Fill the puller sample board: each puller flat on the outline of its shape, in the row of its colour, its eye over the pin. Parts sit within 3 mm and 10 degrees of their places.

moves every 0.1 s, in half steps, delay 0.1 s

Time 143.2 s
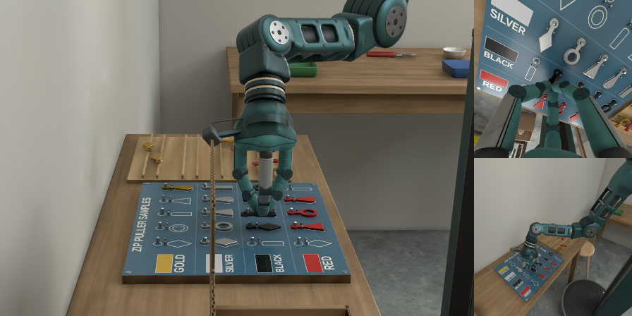C519 R511613513500600501497499600001t500488653i506503654m494503654e557550577

R508508473498498501500
R503504488
R500500496498500501500
hold
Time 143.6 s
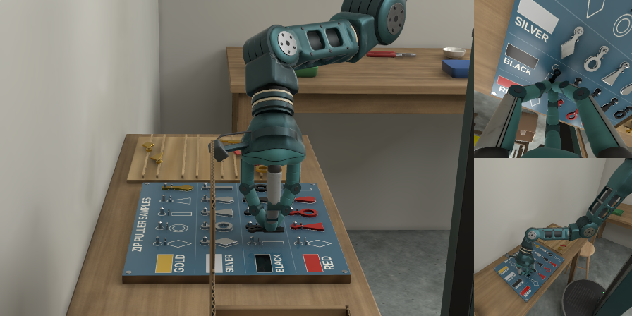C519 R513614509500600501496499600001t500488653i506503654m494503654e556549575

hold
hold
R500508500
R500514500
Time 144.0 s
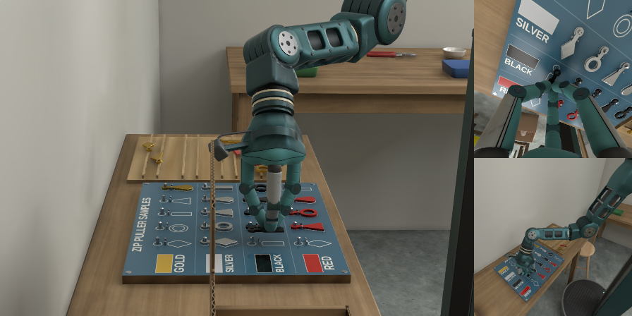C519 R512614509500600500496500600001t500488653i506503654m494503654e556549575

R500518500
R500518500
R500514500
R500510500
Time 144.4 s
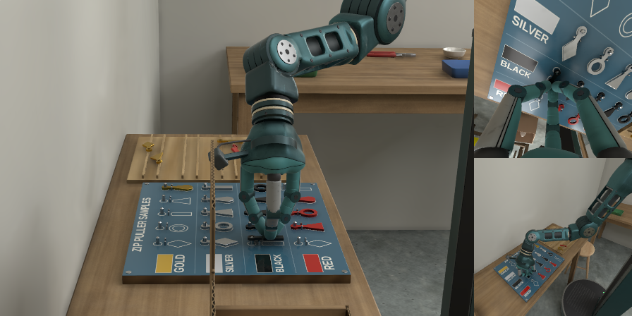C519 R513618509500600500496500600001t500488653i506503654m494503654e556549574

hold
hold
hold
Rt500497499i503501500m497501500
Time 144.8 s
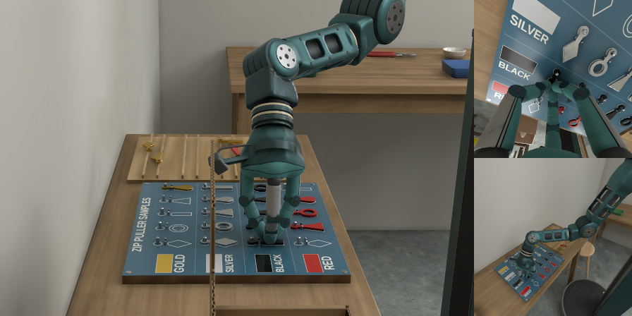C519 R512618509500600500496500600001t500488653i506503654m494503654e556549574

hold
hold
Rt500496500i500500499m500500499
Rt500495501i499499499m501499499
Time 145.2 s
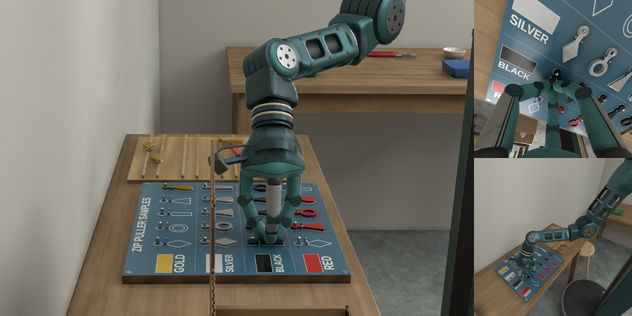C519 R512619509500600500496500600006t500485652i508505654m492505654e556549574

Rt500494501i498499499m502499499
Ri498499499m502499499
Ri498499498
hold
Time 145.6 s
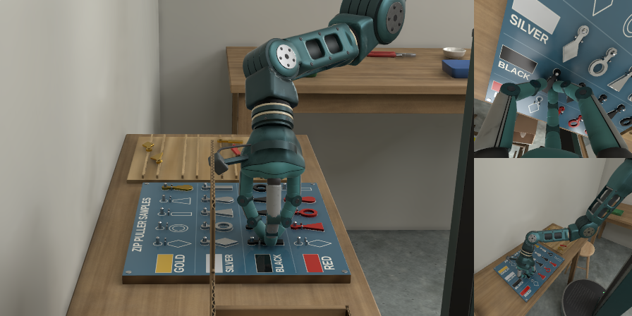C519 R512619509500600500496500600009t500478653i507504652m493504653e556549574

Rm501499499
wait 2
R500492500m502499498
R499484503
R498474521
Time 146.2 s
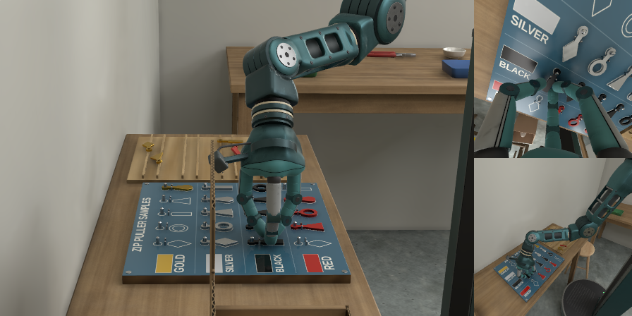C519 R512616510500600500496500600009t500478653i507504652m493504652e556549575

R495470544
R493474569499502498500
R490482587
R488490601499502498500
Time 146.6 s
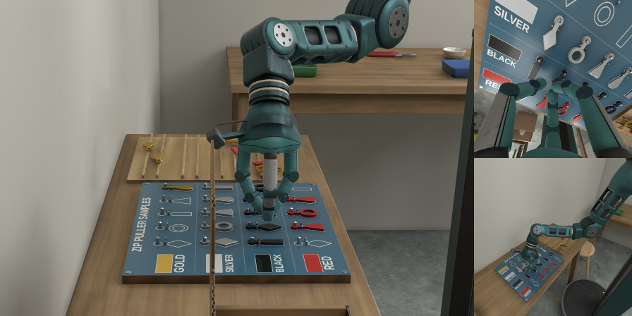C519 R511611523500600500497501600009t500478653i507504652m493504652e560553584

R485494611502504499500
R484498618502504499500
R485500625502504499500
R486500628
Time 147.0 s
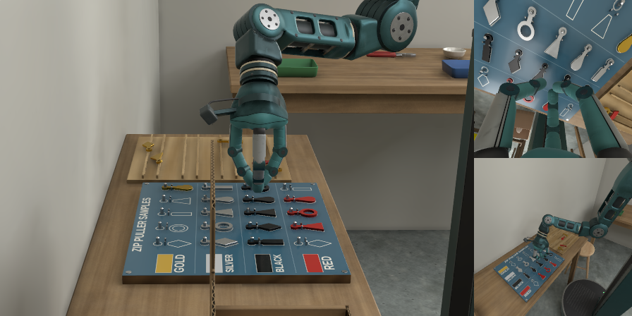C519 R508611552501600499500501600009t500478653i507504652m493504652e567556595

R486500633502504499500
R484502634502504499500
R484502632503504501500
R484500632503504501500
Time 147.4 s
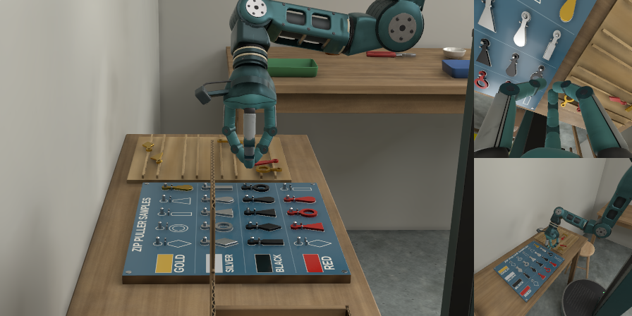C519 R505611577501600499503501600009t500478653i507504652m493504652e571556600

R482500633503504501500
R482502628503504501500
R484502623
R484502618502502499500
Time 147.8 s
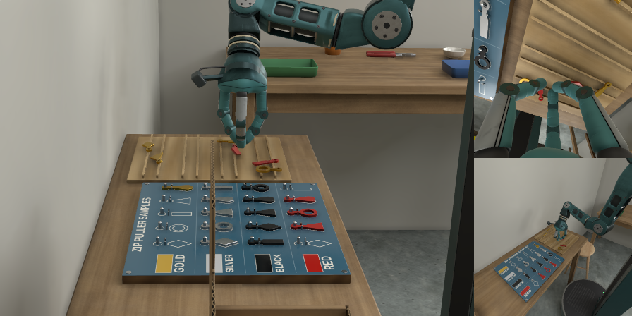C519 R502611604500600499506501600009t500478653i507504652m493504652e566556605

R486504609502504499500
R488508593
R490512577
R493510553
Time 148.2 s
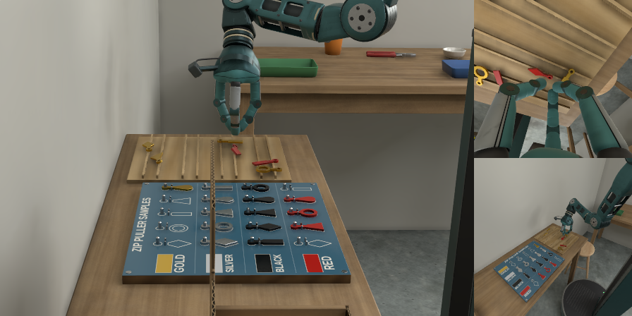C519 R499612625500600499507501600009t500478653i507504652m493504652e559554613

R495506533
R497502514502502499500
hold
hold
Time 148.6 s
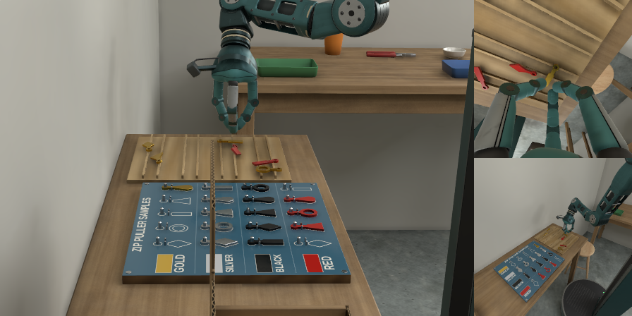C519 R499613629500600500508500600009t500478653i507504652m493504652e557553615

hold
hold
R499508503
R499516503501500502500
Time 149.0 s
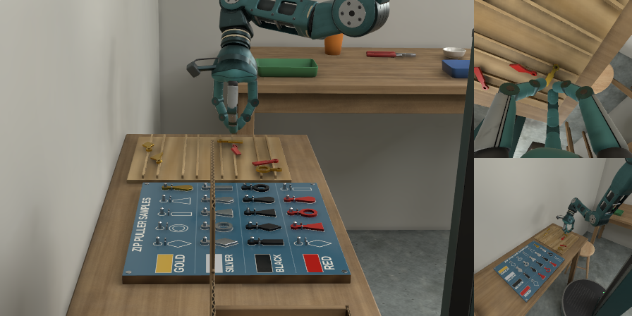C519 R499614629500600500508500600009t500478653i507504652m493504652e557553615

R499518503
R500518500
R500516500
R500510500
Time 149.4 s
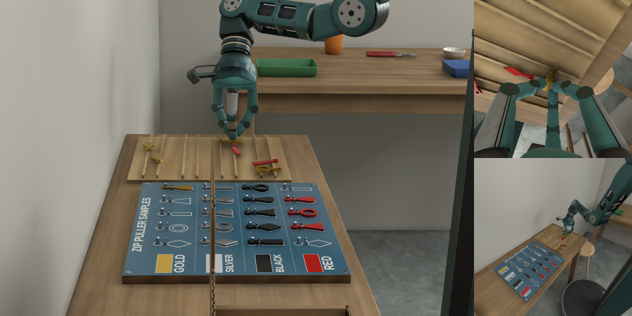C519 R499618630500600500508500600009t500478653i507504652m493504652e557553615

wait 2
R500500500
hold
Rt500503500i499499501m501499501
R499500498t500506500i497498501m503498501
hold
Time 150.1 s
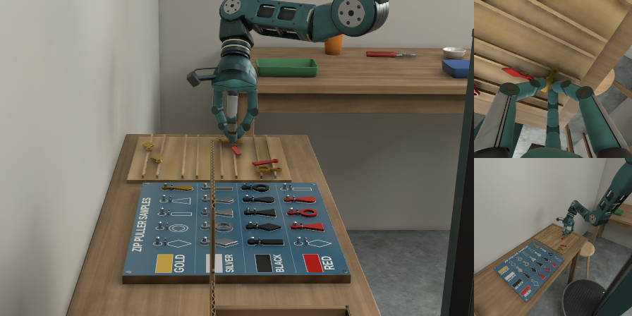C519 R499618630500600500508500600008t500480653i507504653m493504653e557553615

R501500497t500506500
R501500497t500505500
Rt500505500
Rt500506499
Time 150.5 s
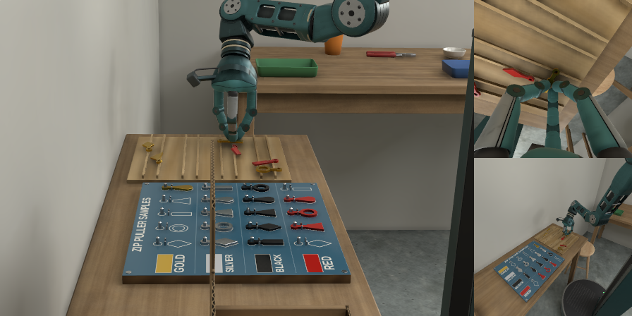C519 R499618629500600500508500600003t500487653i507504654m493504654e557553615

Rt500502500i496498498m504498498
Rt500504498i492495496m508495496
Rt500507496i488493493m512493493
Rt500510495i485492491m515492491
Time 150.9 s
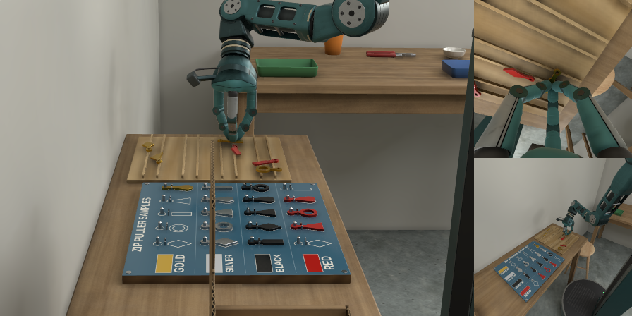C519 R499618629500600500508500600001t500488653i506504654m494504654e557553615

hold
Rt500510495
R500492500
R499484498
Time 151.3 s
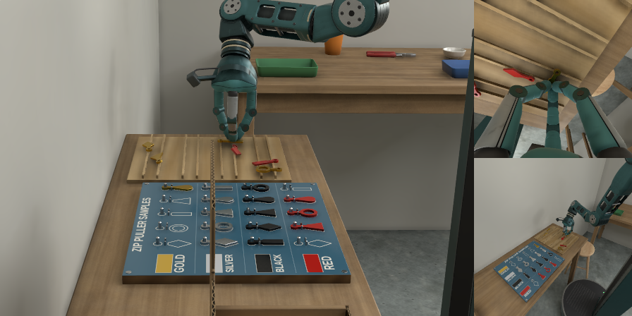C519 R499618629500600500508500600001t500488653i506503654m494503654e557553615

R497476484
R493472468499498498500
R488476448
R483482431500498500500
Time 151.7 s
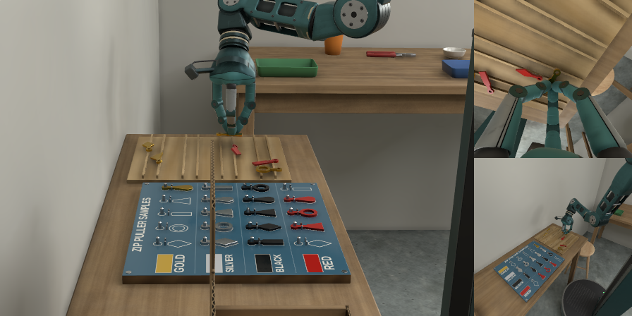C519 R497612623500600500507500600001t500488653i506503654m494503654e558553612

R480490415500498500500
R478494405500496500500
R476498395500496500500
R475500389498496501500
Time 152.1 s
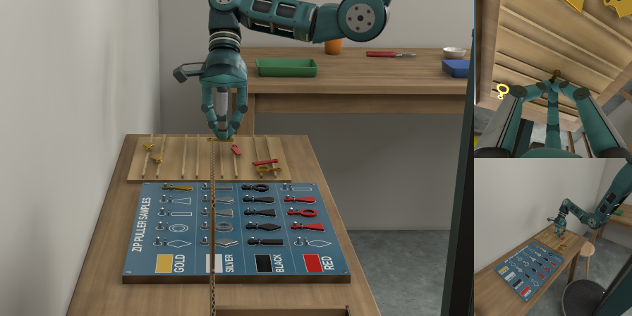C519 R492611603501600501505499600001t500488653i506503654m494503654e557554606

R474500380498496501500
R473500379498496501500
R470498378498496501500
R471498379498496501500
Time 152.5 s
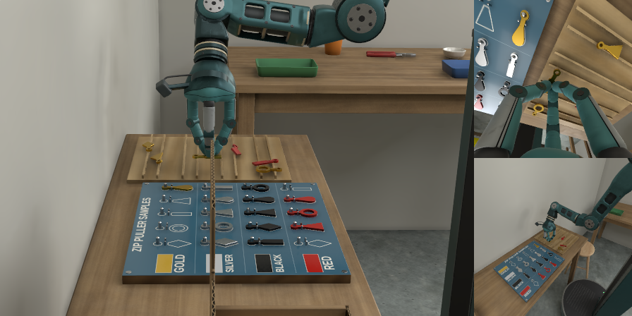C519 R487611576501600501502499600001t500488653i506503654m494503654e552552599

R473500383498496501500
R473500388498494501500
R476502395
R477504403498496501500
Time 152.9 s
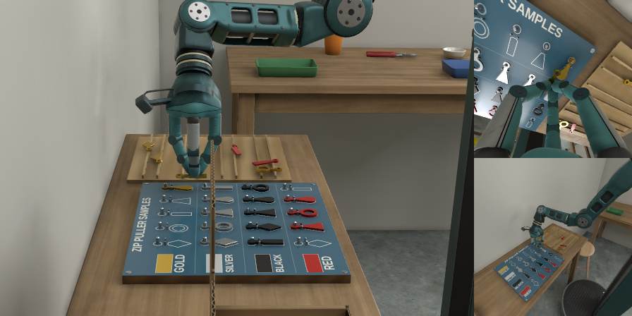C519 R481611552501600501498499600001t500488653i506503654m494503654e543547589

R480508419
R482510434
R488510453
R494508472499498503500
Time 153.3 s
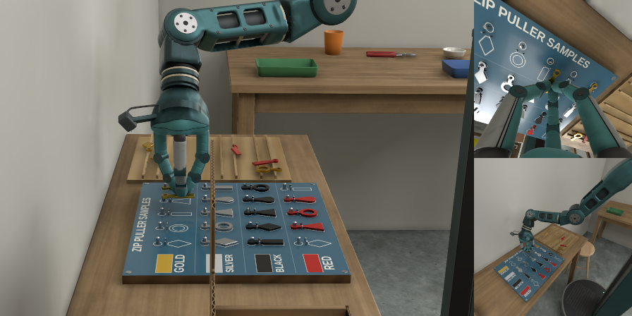C519 R477613537501600500497500600001t500488653i506503654m494503654e535541581

R497504488
hold
hold
hold
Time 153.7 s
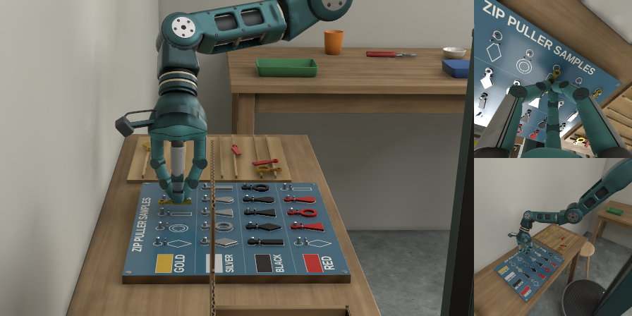C519 R477614535500600500496500600001t500488653i506503654m494503654e535540580

hold
R500506500
R500512500
R500516500
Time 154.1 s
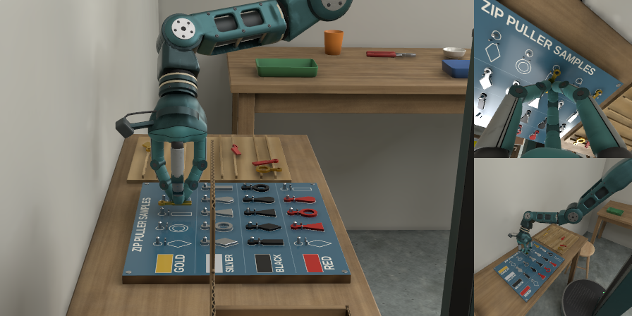C519 R477615535500600500496500600001t500488653i506503654m494503654e534540580

R500518500
R500516500
R500510500
hold
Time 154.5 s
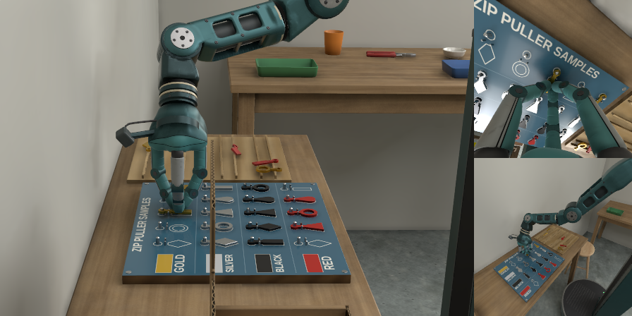C519 R477618535500600500496500600001t500488653i506503654m494503654e533539579

hold
Rt500497499i503501500m497501500
hold
hold
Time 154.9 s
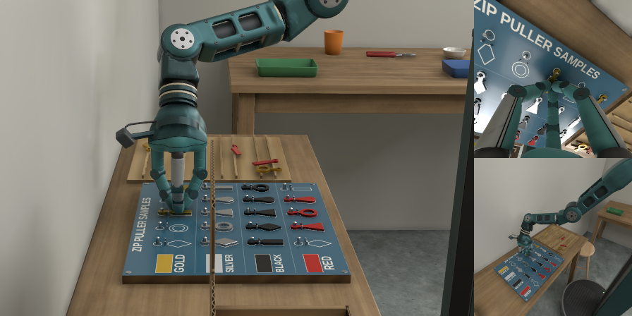C519 R477618535500600500496500600004t500486652i508504654m492504654e533539579

Rt500496500i500500499m500500499
Rt500496500i499499499m501499499
R500500500t500496500i499499499m502499499
Rt500495500i498499498m502499498
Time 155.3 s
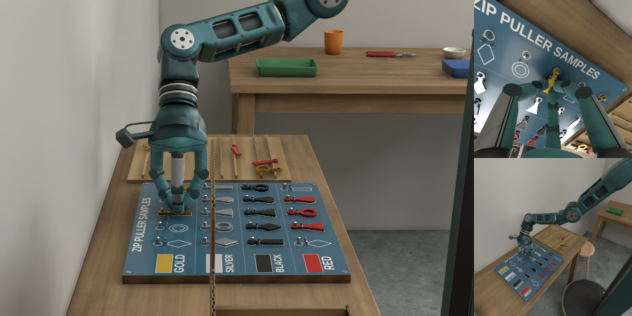C519 R477618535500600500496500600008t500481652i508504653m492504653e533539579

Rt500497500
hold
hold
R500492500
R501484502500498500500
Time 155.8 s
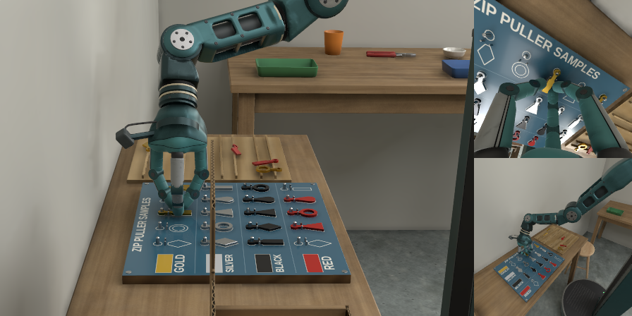C519 R477618535500600500496500600009t500479652i507504652m493504652e533539579

R501474506500486500500
R499470512500470500500
R496472517500456500500
R499480522501444502500
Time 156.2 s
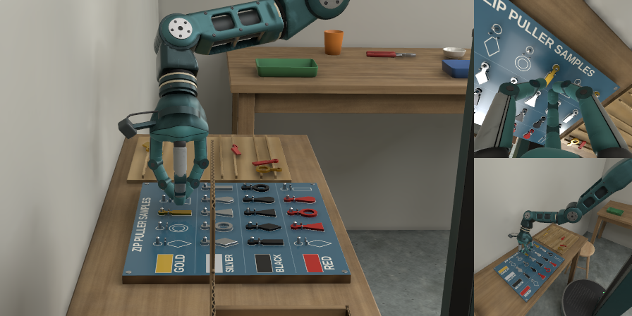C519 R477613537499600500481500598009t500479652i507504652m493504652e532538580

R499488527502432505500
R498492529502426505500
R498494531504422505500
R499496533505418507500
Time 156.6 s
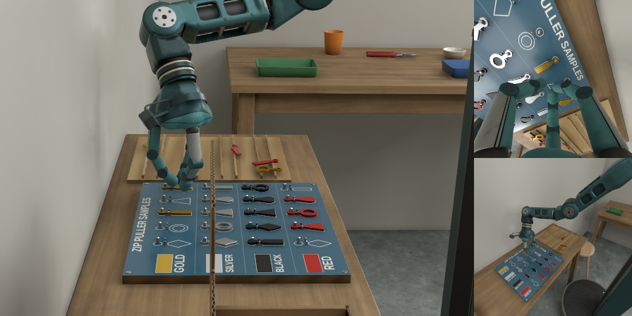C519 R476610543496600500435497576009t500479652i507504652m493504652e526533580

R499498533507416506500
R498498536506418504500
R498498536507418501500
R496500537507418501500
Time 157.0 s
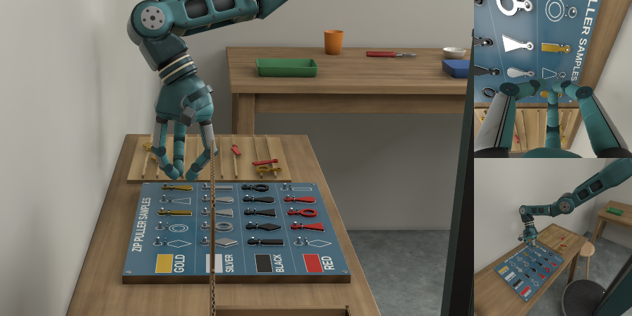C519 R476610551491600500403492524009t500479652i507504652m493504652e521528578

R495498537507418501500
R497500538508418499500
R497500538507418497500
R497502538506418493500
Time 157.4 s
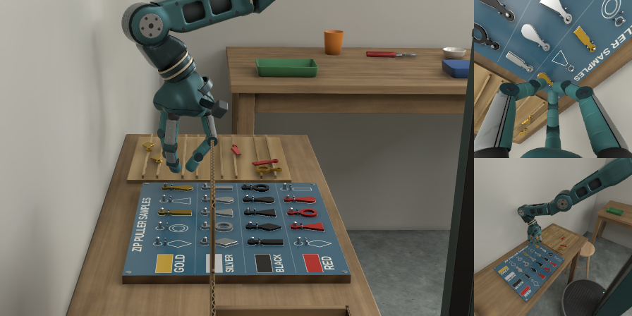C519 R475610559492600500407492463009t500479652i507504652m493504652e520526576

R502504540505418491500
R510504542505418491500
R522504545504418494500
R535502546502420495500
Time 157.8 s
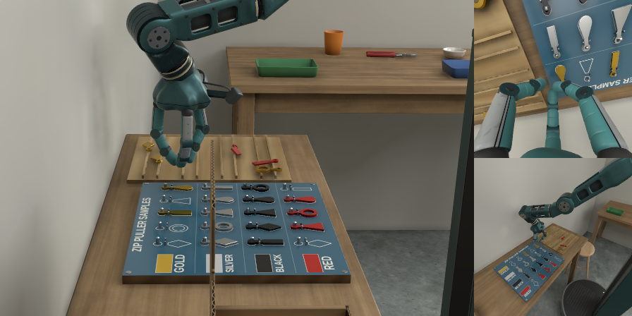C519 R476611568498600500445498416009t500479652i507504652m493504652e528535579

R553502547500424496500
R567500547501430497500
R578500549502436499500
R584500546500442500500
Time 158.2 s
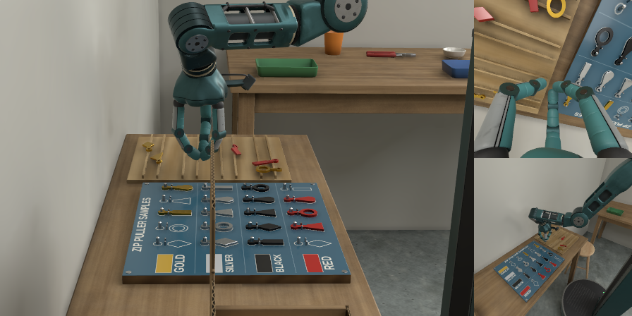C519 R488611578501600500497500400009t500479652i507504652m493504652e551551588

R585502544498450501500
R581506541499456503500
R571510537501464502500
R559512531500474500500
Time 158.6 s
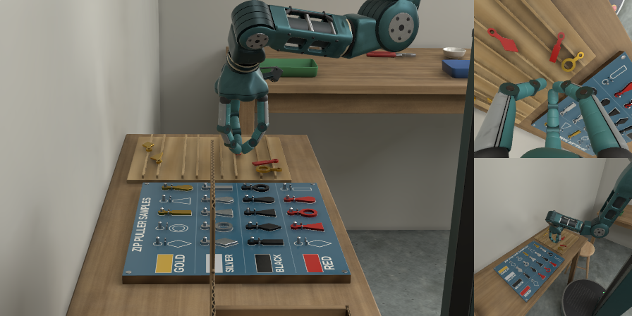C519 R506611588500600500533500405009t500479652i507504652m493504652e574557598

R542510521500484500500
R525508511500492500500
R511504504500496500500
hold
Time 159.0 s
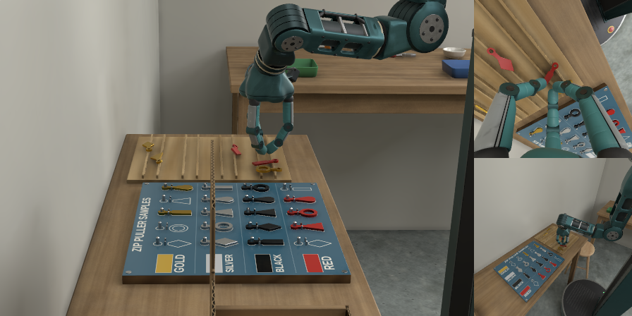C519 R514613592500600500543500410009t500479652i507504652m493504652e582557602

hold
hold
hold
R500508500
R501516502
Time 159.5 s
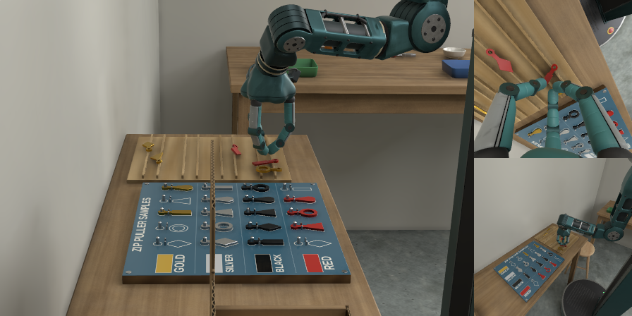C519 R514613592500600500543500410009t500479652i507504652m493504652e582557602

R501520502
R500518500
R500514500
R500510500
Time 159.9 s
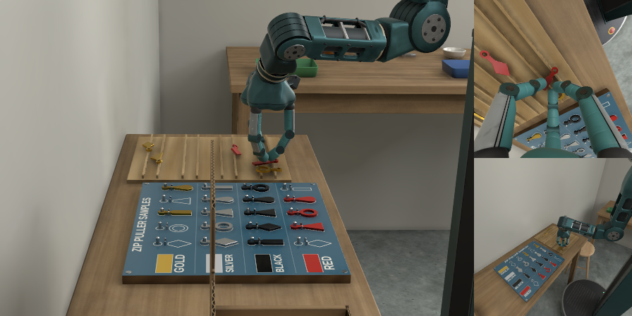C519 R514617592500600500543500410009t500479652i507504652m493504652e583557602

hold
hold
hold
R498500501t500505500i497498500m503498500
hold
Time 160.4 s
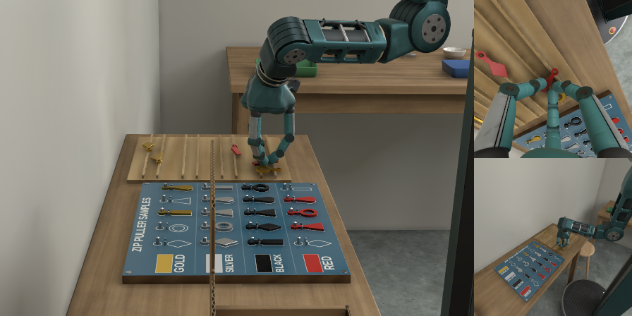C519 R514618592500600500543500410008t500480652i507504652m493504652e582557602

R499500503t500505500
R499500503t500505500
Rt500505500i497498499m503498499
Rt500505500
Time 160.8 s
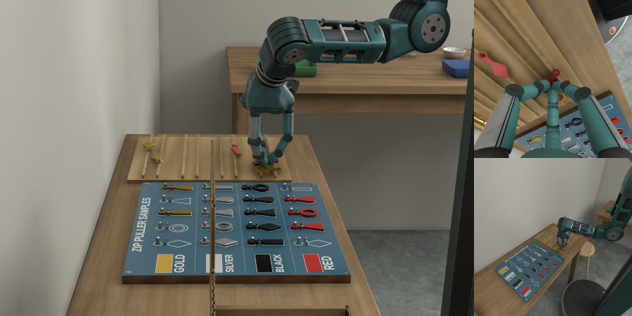C519 R514618593500600500543500410003t500487652i507504653m493504653e582557602

Rt500505500
Rt500501499i496498498m504498498
Rt500504497i492495495m508495495
Rt500507495i488493492m512493492
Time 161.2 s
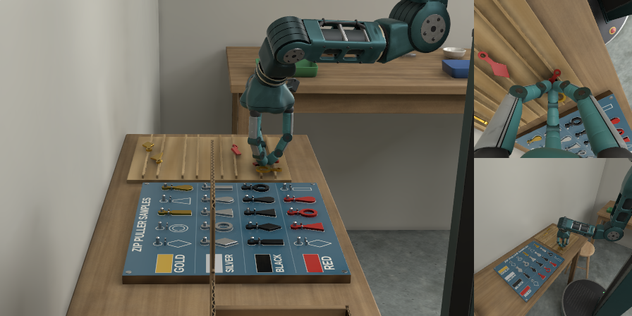C519 R514618592500600500543500410002t500488652i507504654m493504654e582557602

Rt500509495i486492491m513492491
R500498500t500509496
R500492500
R500484500500502500500m513493492
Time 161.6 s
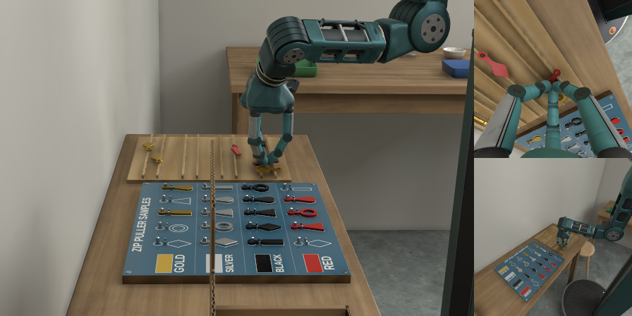C519 R514618592500600500543500410001t500487652i506503653m494503653e582557602

R501474497499510503500
R502466495497522508500
R505468491493534514500
R507474490490544517500
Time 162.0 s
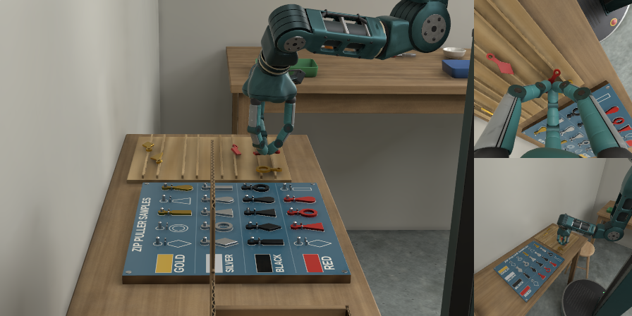C519 R514611591493600497529499404001t500487653i506503653m494503653e583557602

R508482488485552520500
R509486485479560522500
R510490483473566523500
R510492483468568523500
